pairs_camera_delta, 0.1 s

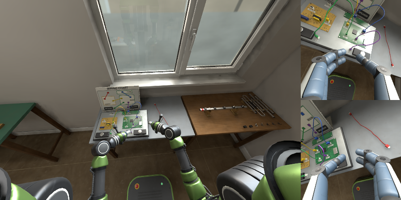R 37 186 794, -10 8 99, 96 26 8, 23, tips 0 -21 145, 12 20 146, -12 20 147. L -190 241 743, 0 7 100, 93 -37 2, 24, tips 0 21 145, 12 -20 147, -12 -20 146. Base. Camera 1668, 0 -67 -74

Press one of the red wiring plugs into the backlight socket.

R: position x=+0 y=+0 z=+0 grip=+18 thumb thumb_x=+0 thumb_y=-12 thumb_z=+4 index index_x=+0 index_y=+12 index_z=+4 middle middle_x=+0 middle_y=+13 middle_z=+4 | L: position x=+0 y=+0 z=+0 grip=+1 thumb thumb_x=+0 thumb_y=+0 thumb_z=+0 index index_x=+0 index_y=+0 index_z=+0 middle middle_x=+0 middle_y=+0 middle_z=+0
